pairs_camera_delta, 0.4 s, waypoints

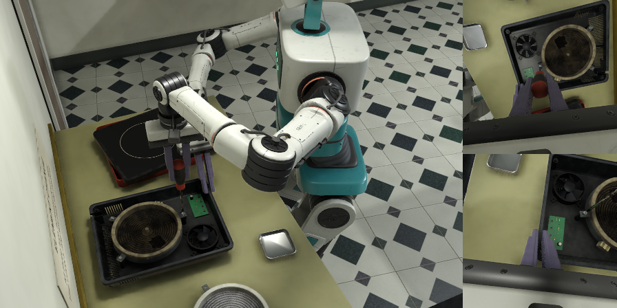R -67 100 1341, 16 96 24, -94 22 -25, 8. L -132 49 1165, -1 74 67, -96 17 -20, 27. Base. Camera 1035, 0 -74 -68

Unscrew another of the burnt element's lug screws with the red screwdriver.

R: position x=+2 y=+0 z=+0 rotation rx=+0.4 ry=-0.3 rz=-0.8 grip=-3 | L: position x=-12 y=-6 z=-7 rotation rx=+0.0 ry=+13.1 rz=+11.9 grip=-27 | base forward=+0 left=+0 turn_left=+0.0
